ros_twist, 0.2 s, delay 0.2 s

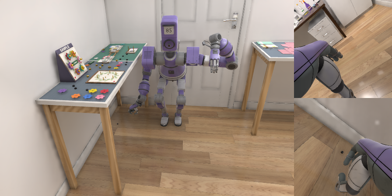R 141 -390 161, -1 1 -100, 0 -100 -1, 12, tips 18 28 106, 17 66 108, 7 44 74, -10 40 66. L 399 325 792, 0 0 -100, -100 0 0, 96, tips 15 12 123, 21 -106 124, 4 -106 125, -13 -107 122. Base. Camera 1893 143 1346, -86 -18 -48, -18 98 -5

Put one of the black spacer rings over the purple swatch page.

right_twist: {linear: {x: 0.000, y: 0.000, z: 0.000}, angular: {x: 0.00, y: 0.00, z: 0.00}}
right_gripper: {position: 0.013}
right_thumb: {thumb_x: 0.000, thumb_y: 0.000, thumb_z: 0.000}
right_index: {index_x: 0.000, index_y: 0.000, index_z: 0.000}
right_middle: {middle_x: 0.000, middle_y: 0.000, middle_z: 0.000}
right_ring: {ring_x: 0.000, ring_y: 0.000, ring_z: 0.000}
left_twist: {linear: {x: 0.000, y: 0.000, z: 0.000}, angular: {x: 0.00, y: 0.00, z: 0.00}}
left_gripper: {position: 0.096}
left_thumb: {thumb_x: 0.000, thumb_y: 0.000, thumb_z: 0.000}
left_index: {index_x: 0.000, index_y: 0.000, index_z: 0.000}
left_middle: {middle_x: 0.000, middle_y: 0.000, middle_z: 0.000}
left_ring: {ring_x: 0.000, ring_y: 0.000, ring_z: 0.000}
cmd_vel: {linear: {x: -0.012, y: -0.029}, angular: {z: 0.00}}
